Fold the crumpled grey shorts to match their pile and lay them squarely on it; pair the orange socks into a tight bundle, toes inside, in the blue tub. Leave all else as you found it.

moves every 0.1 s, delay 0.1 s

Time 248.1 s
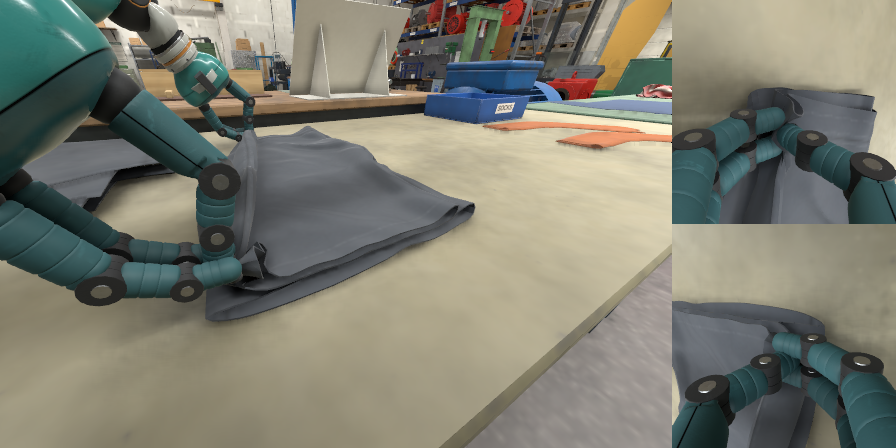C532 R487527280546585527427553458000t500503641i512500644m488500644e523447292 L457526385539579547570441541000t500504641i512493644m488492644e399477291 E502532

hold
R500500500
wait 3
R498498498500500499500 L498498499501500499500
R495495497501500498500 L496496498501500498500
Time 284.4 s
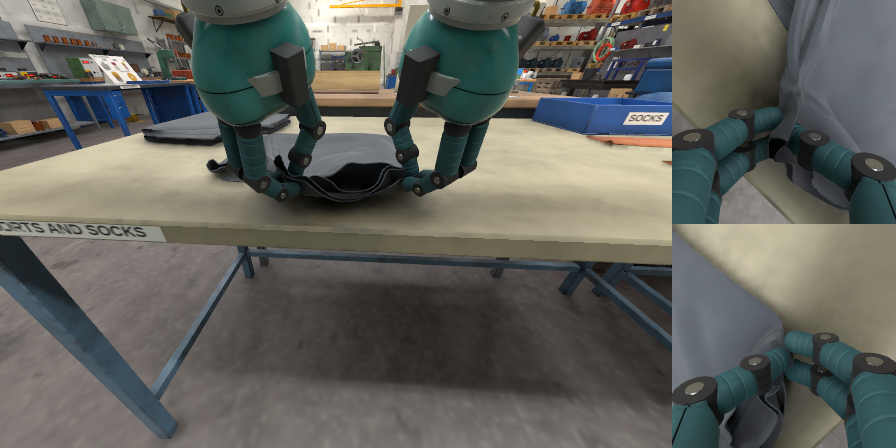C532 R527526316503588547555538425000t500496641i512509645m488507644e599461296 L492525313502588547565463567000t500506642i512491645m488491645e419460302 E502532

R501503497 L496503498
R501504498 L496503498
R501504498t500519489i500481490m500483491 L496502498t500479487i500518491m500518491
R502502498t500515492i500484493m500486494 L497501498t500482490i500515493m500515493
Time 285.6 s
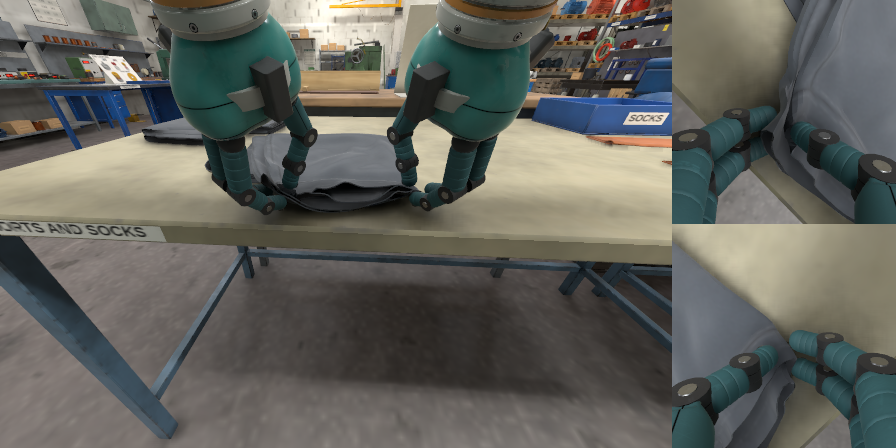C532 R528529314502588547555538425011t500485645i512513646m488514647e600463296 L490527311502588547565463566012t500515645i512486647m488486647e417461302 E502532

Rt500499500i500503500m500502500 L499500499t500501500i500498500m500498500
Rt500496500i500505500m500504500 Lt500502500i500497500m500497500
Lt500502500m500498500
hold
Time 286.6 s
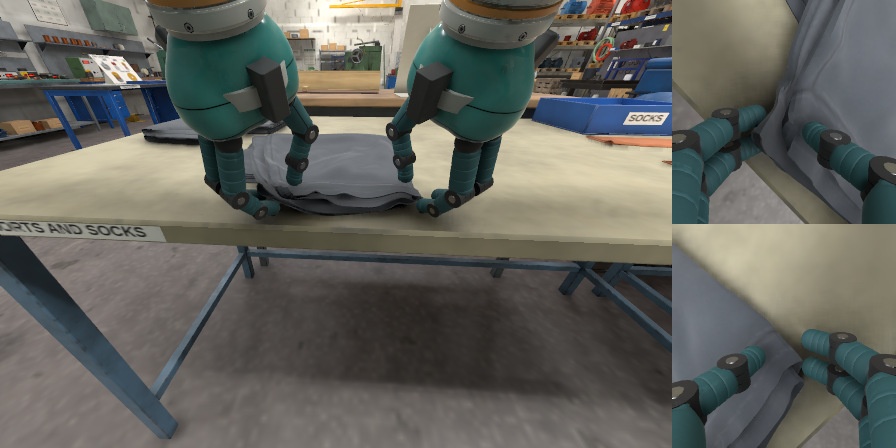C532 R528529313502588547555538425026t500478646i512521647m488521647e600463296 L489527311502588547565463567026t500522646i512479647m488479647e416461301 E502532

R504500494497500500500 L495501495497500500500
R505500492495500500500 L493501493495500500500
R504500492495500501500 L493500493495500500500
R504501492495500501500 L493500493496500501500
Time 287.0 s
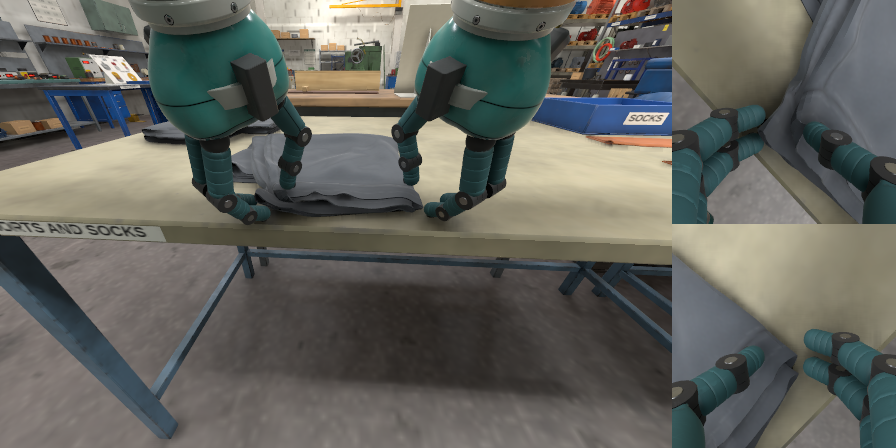C532 R530529311502591542555534424028t500477646i512522647m488522647e602462295 L487527309502591542565467568028t500523646i512478647m488477647e414461301 E502532

R505501491495500500500 L493501494496500501500
R505500492495500500500 L493501494495500500500
R505499493495500500500t500498500i500502500m500502500 L493500494495500500500t500502500i500498500m500499500
R504490495495503501500t500496500i500504500m500504500 L494490498494497500500t500504500i500496500m500496500
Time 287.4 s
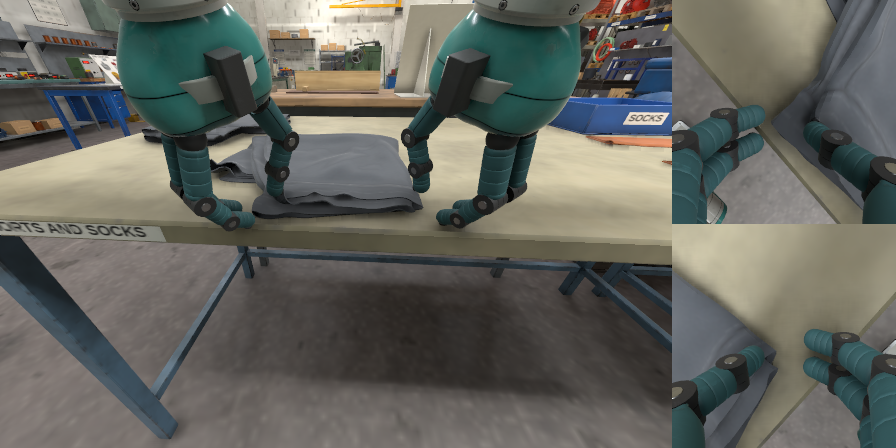C532 R532529307502593536554529421028t500477646i512523647m488522647e604462294 L484527306502593536565471570028t500523646i512478647m488477647e411460299 E502532

R502477499494506503500 L495477502493494499500e492481495
R502468502493508503500i500502500e505478495 L496469505493492498500e491477494
R502468502493509503500t500498500i500501500m500502500e504478495 L496469507493491498500e492481494
R500473512495510503500t500490500i500509500m500510500 L495474517494490498500t500509500i500491500m500491500e493485494
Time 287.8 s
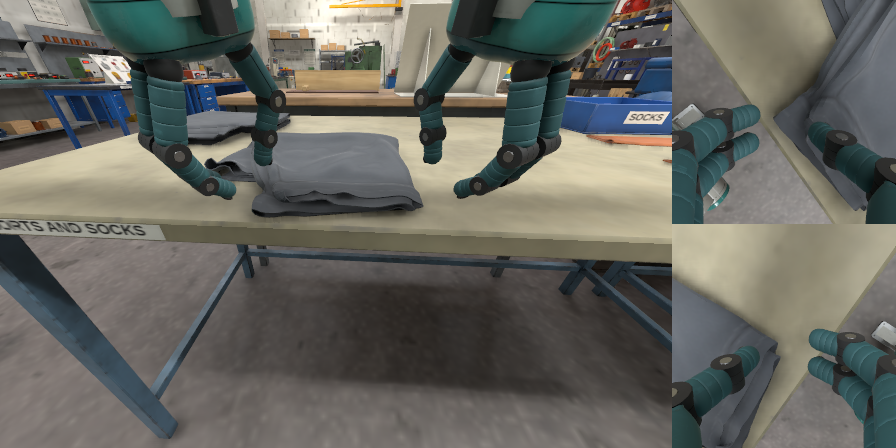C532 R533519306502596527546523414035t500473646i512526647m488525647e607456292 L482517306501596527558477578035t500527646i512475647m488474647e407454297 E502532

R499481525496510502500 L493481528496489498500t500509500i500490500e495492495
R499483533496510502500m500508499 L493484535497488498500t500508500e495493496
R498484534497511502500t500497500 L492485536497488498500
R498485534497511502500 L492486536497489498500
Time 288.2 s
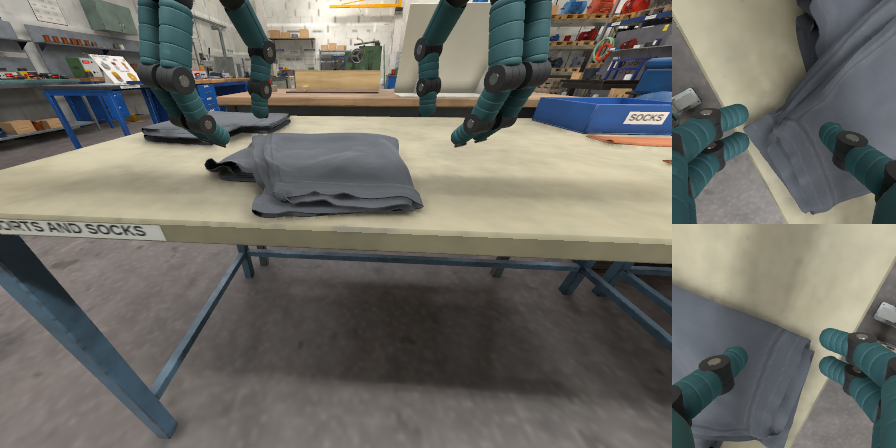C532 R533510317502598520531519407053t500464646i512534647m488534647e606451292 L479509318500598521543481588052t500535646i512466647m488466647e405449294 E502532

R498485534497510502500 L492485536497489499500
R499484533498510503500 L493485536497489499500
R499484533498511502500 L494485536498488498500
R499485533498511502500 L493485535498488498500
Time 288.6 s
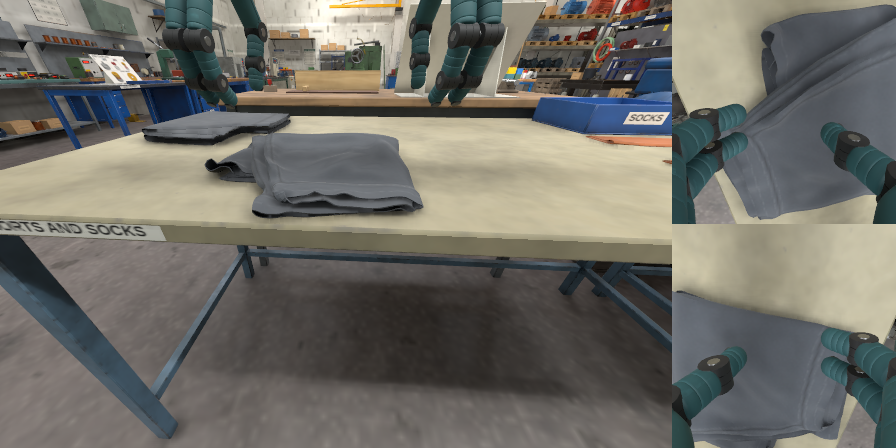C532 R532503331501599516515515402054t500464646i512535647m488535646e602449294 L476502334500599516527485595054t500536646i512465647m488465647e406448295 E502532

R498485533498510502500 L492485535497489498500
R498484534497510502500 L492484536497489499500
R498485533497510502500 L493485535498489499500
R499490522499507502500 L495490524499492499500
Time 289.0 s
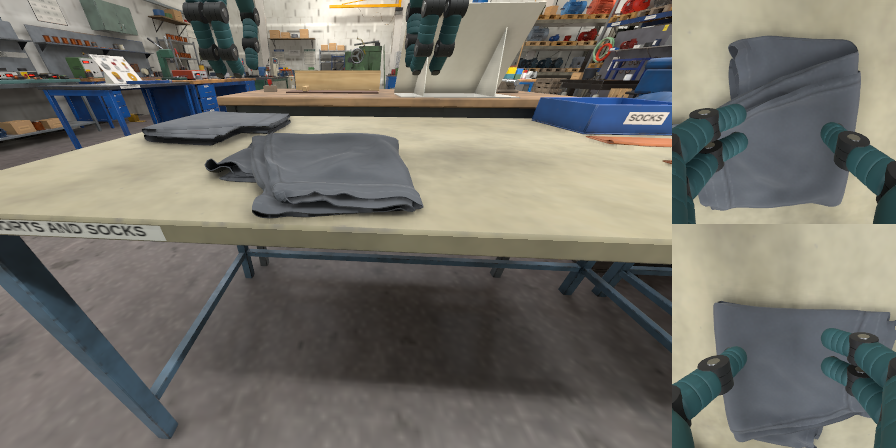C532 R531497346501599511500511401054t500464646i512535647m488535646e594448297 L472495349500599511510489599054t500536646i512465647m488465647e411447298 E502532

R500496508500503501500 L498496509
hold
hold
hold
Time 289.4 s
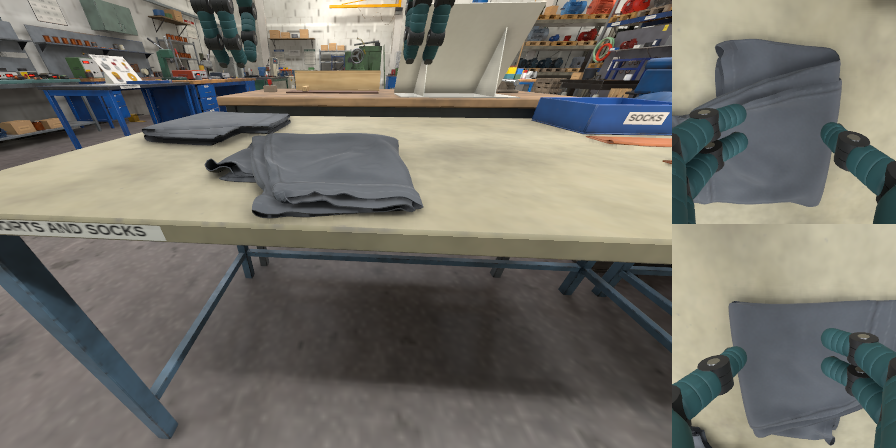C532 R531495350500600510495510401054t500464646i512535647m488535646e590447299 L471494353501599510505490599054t500536646i512465647m488465647e414446299 E502532

B508502499
B522505496
B536508494
B546509492
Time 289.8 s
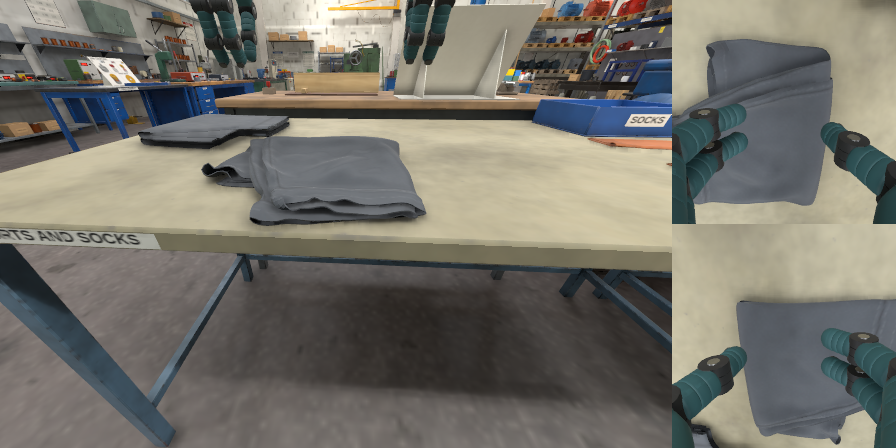C531 R531495350500599511495511401054t500464646i512535647m488535646e590448298 L471493353501599511505489599054t500536646i512465647m488465647e414446298 E502532

B547510492
B538508494
B523505496
hold
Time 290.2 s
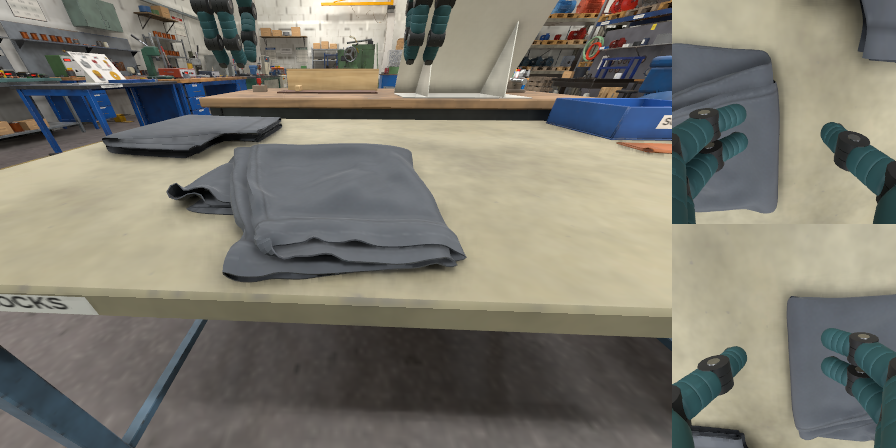C532 R531496350500600510495510401054t500464646i512535647m488535646e591447297 L471494353501599510505490599054t500536646i512465647m488465647e414446297 E502532

hold
hold
hold
hold
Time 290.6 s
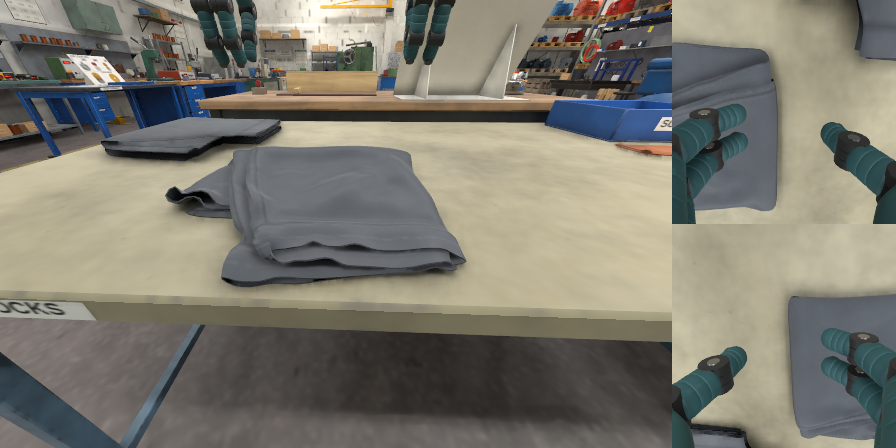C531 R531495350500599510495510401054t500464646i512535647m488535646e590447299 L471494353501599511505489599054t500536646i512465647m488465647e414446299 E502532

L500501501
hold
hold
hold
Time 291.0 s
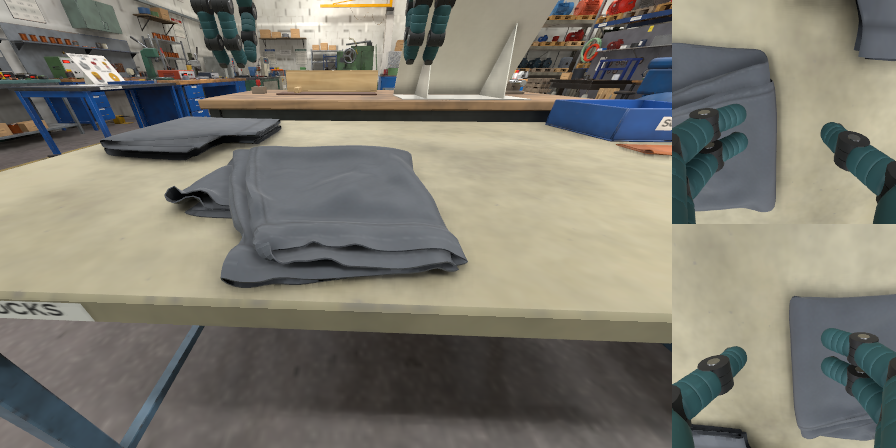C531 R531495350500599510495510401054t500464646i512535647m488535646e590447299 L471494353501599511505489599054t500536646i512465647m488465647e414446299 E502532

R497510499497499500500t500497500i500504500m500503500 L502511498497499500500t500503500i500497500m500497500
R495520498494499500500t500491500i500510500m500509500 L504521495493499500500t500509500i500491500m500490500
R494526498492499500500i500509500 L505526494492499501500
R494525499492499500500 L505526494492499501500
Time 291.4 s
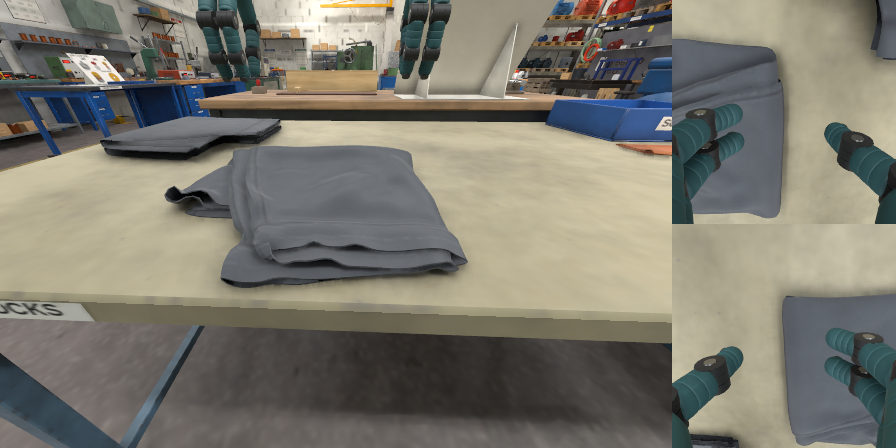C532 R530501349500600504496504400064t500459646i512540647m488540646e589450300 L472499351500600504504496600063t500541646i512460647m488460647e415448300 E502532

R494525498492498500500 L505526494492498500500
R494522498493498501500 L505524494493499500500
R496514498 L503514497496499500500
R499505499499500500500
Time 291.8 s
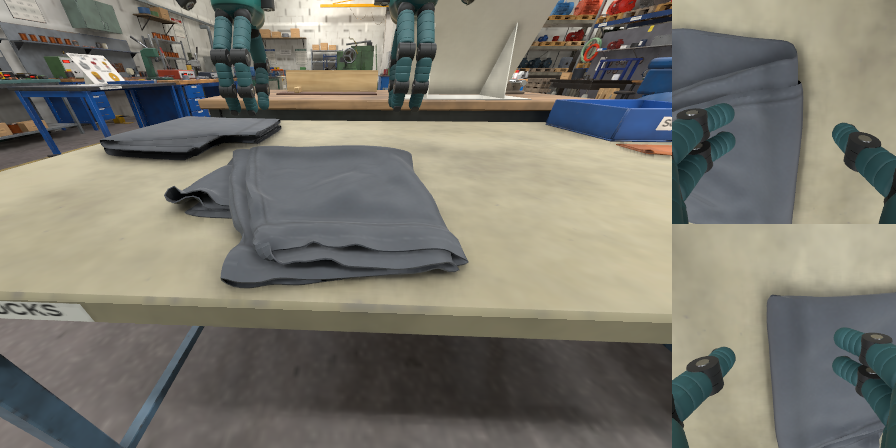C532 R528511348500600493498493400071t500455646i512544647m488544646e584456302 L475510349500600494503506600071t500545646i512456647m488456647e419454302 E502532

L500500500
hold
hold
hold
R500507502499500500500 L500507502498500500500
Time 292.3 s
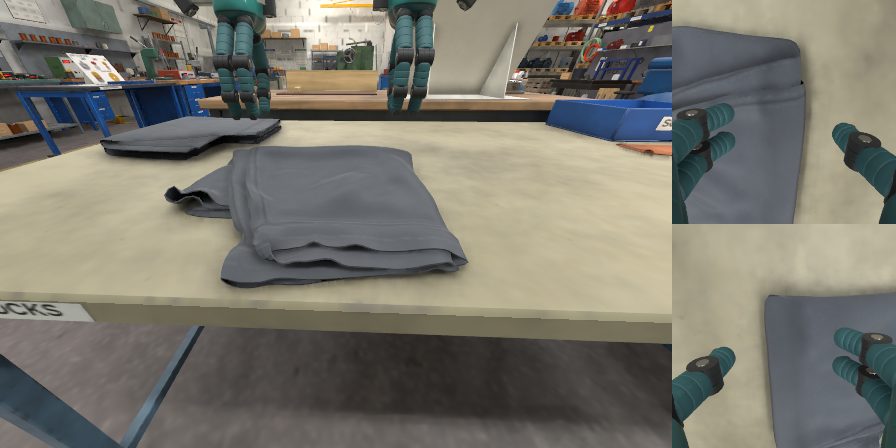C532 R528511347500600493498493400071t500455646i512544647m488544646e584457302 L475510349500600493502507600072t500545646i512456647m488456647e419455302 E502532

R500515504497500500500 L501514504497500500500
R501519504497500500500 L501518505497500500500
R501518504497500500500 L502518505497500500500
R500518504497500500500 L501518505497500500500
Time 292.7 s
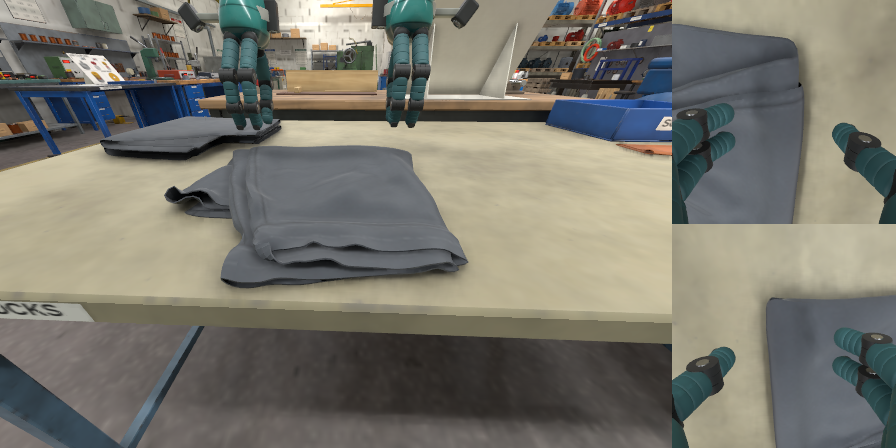C532 R528516349500599490498490401071t500455646i512544647m488544646e582460302 L475515350500599490502510599072t500545646i512456647m488456647e422457303 E502532

R500517503497500500500 L501517504497501500500
R500514502e496504501 L500514503
R500511501 L501510501
R500509500 L501508500
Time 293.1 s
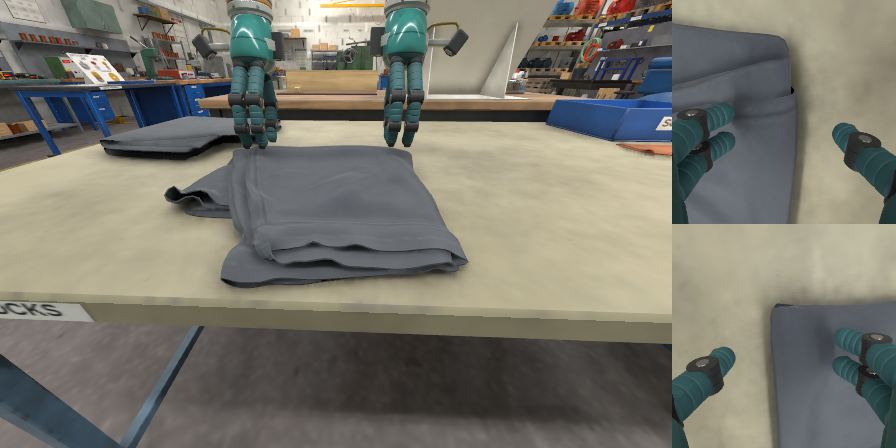C532 R528523350500599486498486401071t500455646i512544647m488544646e579463303 L475522352500599486503514599072t500545646i512456647m488456647e425462304 E502532

R500509500 L500508500
R500509500 L500508500
R500509500 L500508500
R500509500 L500508500
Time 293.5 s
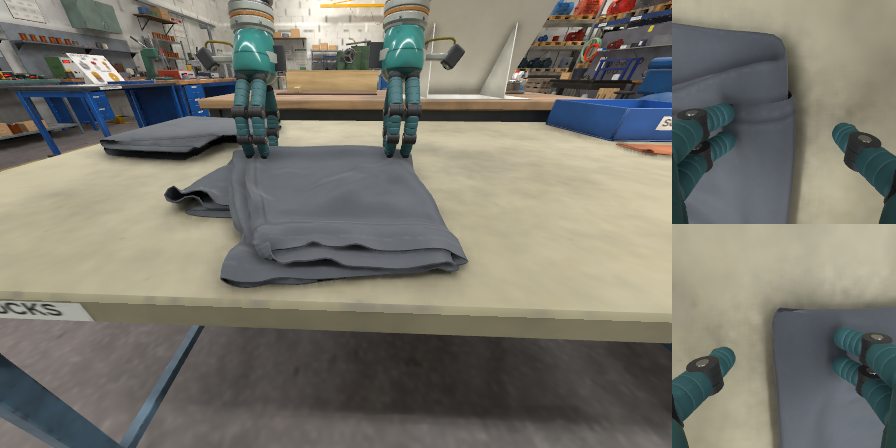C532 R528527350500599486498486401071t500455646i512544647m488544646e579465303 L475526352500599486503514599072t500545646i512456647m488456647e425463305 E502532

R500508500 L500508500
R500505500 L500505500
R500502500 Lt500501500
hold
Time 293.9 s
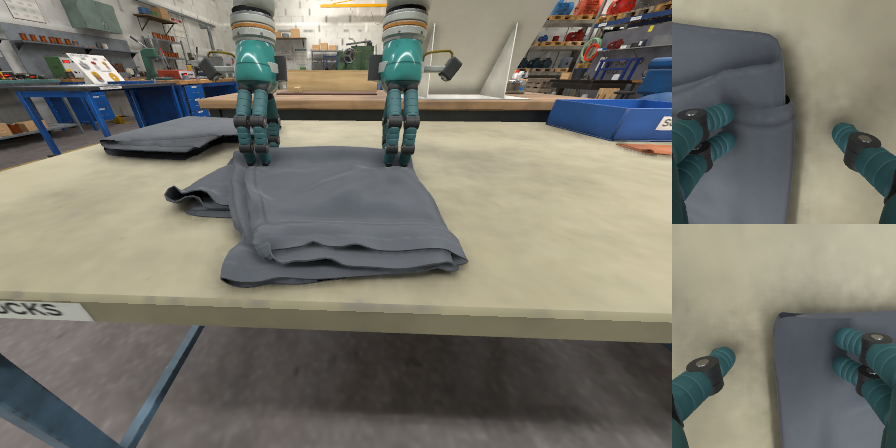C532 R528530350500599486498486401071t500455646i512544647m488544646e579467303 L475528352500599486503514599071t500544646i512456647m488456647e425465305 E502532

hold
hold
Lt500502500
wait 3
R500501499499500500500t500502500i500498500m500498500 L500502499t500498500i500501500m500501500
R500501498t500509499i500493500m500493500 L500502498499500500500t500491499i500507499m500507499
R499501497498500500500t500520497i500485499m500485499 L500502497498500501500t500480497i500515498m500515498
R500501497t500524496i500482498m500482498 L500502497497500501500t500476496i500518498m500518498
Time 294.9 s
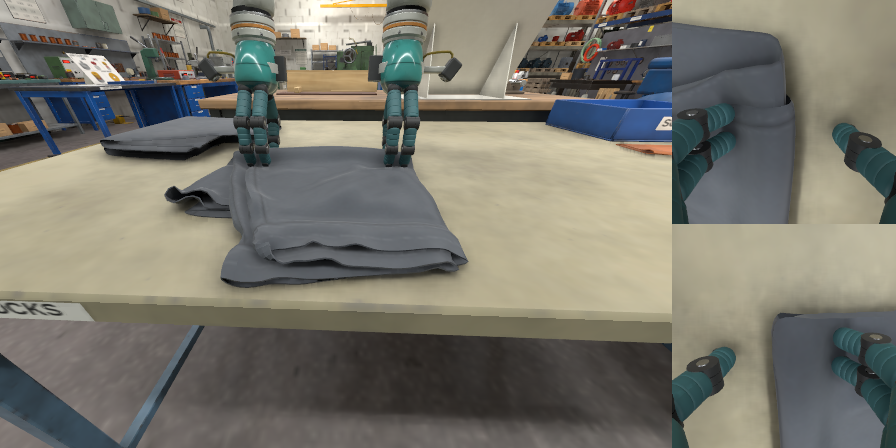C532 R528530349500599486498486401068t500457646i512542647m488542646e579467303 L475528352500599486503514599069t500543645i512458647m488457647e425465304 E502532

R500500498499500501500t500525494i500479496m500478496 L500501498t500474493i500521496m500522496
R500500499499500501500t500493502i500502501m500502501 L500500498t500507502i500498501m500499501
R500500498498500500500 L500500498499500500500i500492502m500493502
R500500498t500485504i500509502m500510503 L500500498498500500500t500517505i500490503m500491503
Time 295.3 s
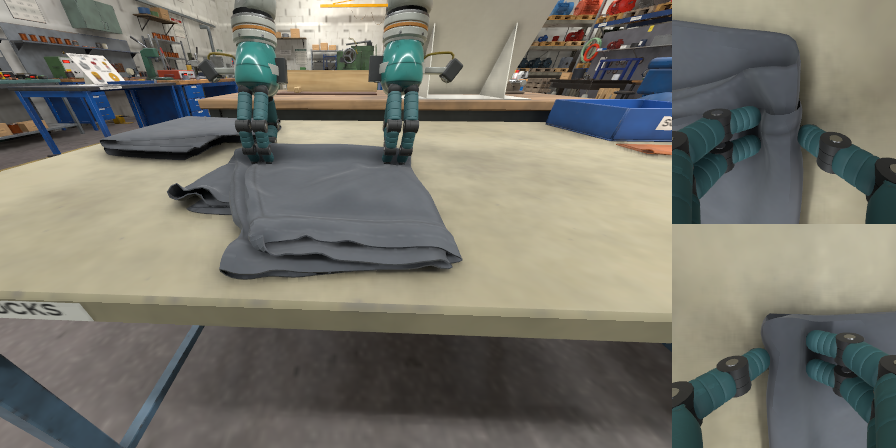C532 R528530348499599484498484401025t500481642i512523644m488524644e579467303 L475529350499599484502516599026t500519641i512476644m488476644e426465305 E502532

R500500498499500500500t500495501i500503500 L500501497498500500500t500505502i500498501m500494502
R500501498499500500500t500503500i500497500m500498500 Lt500499501i500504500m500501501
R500501498498500500500t500508499i500494499m500494499 L500502498498500500500t500493499i500506499m500506499
R500501498t500517496i500488498m500487497 L500503497t500484496i500512497m500514497
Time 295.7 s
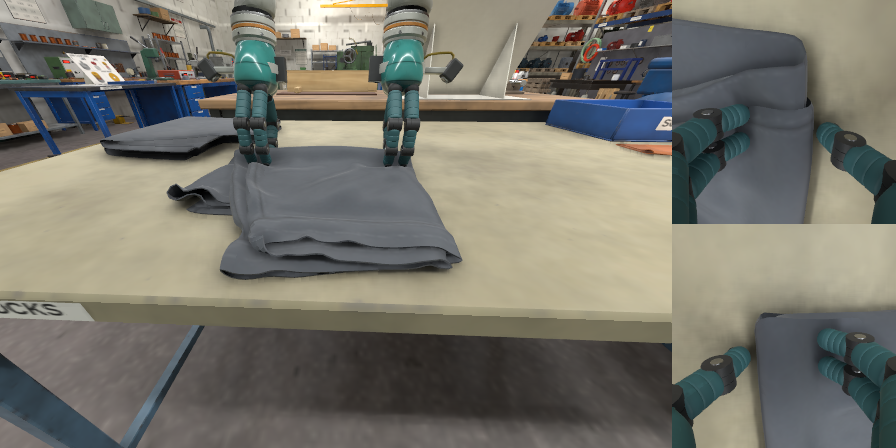C531 R528530347499598482498482402048t500467645i512532646m488533647e579467303 L475528350499598482502518598048t500533646i512468647m488467647e426465305 E502532

R500501498498500500500t500525492i500481495m500480495 L500502497498500500500t500475492i500519495m500521494
R500500498t500529487i500476492m500475492 L499501498t500471488i500523492m500524492
R499500497499500500500t500522491i500480494m500480494 L500500498498500500500t500478491i500519494m500520494
R500501498499500500500t500511497i500488497m500487497 L500501498t500489497i500512497m500512497
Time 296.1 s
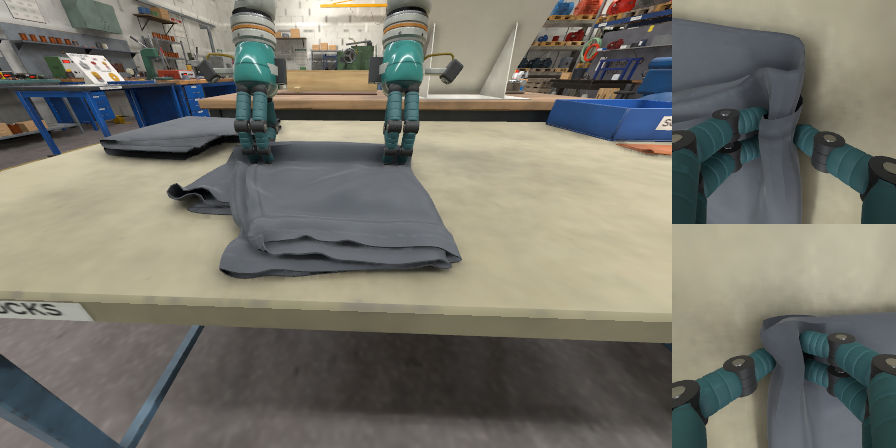C532 R528530346499598479498479402008t500490639i512515643m488516643e578468303 L475529348499598480502520598008t500510639i512485643m488485643e426465305 E502532

R501501498498500500500t500504501i500493500m500492500 L500501498499500500500t500496501i500507500m500507500
R500501498t500503501i500495500m500494500 L499502498499500500500
R500502498499500500500 L499502497498500500500t500496500i500506499
R500502498499500500500t500505499i500493498m500493498 L499502497t500493498i500507498m500508498
